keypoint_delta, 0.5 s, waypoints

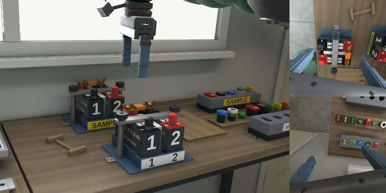R 524 56 1305, 0 100 0, -63 0 -78, 110. L -16 163 792, 0 100 0, -36 0 93, 110. Base. Camera 400, 2 29 96, 100 -6 0

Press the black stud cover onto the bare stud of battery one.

done
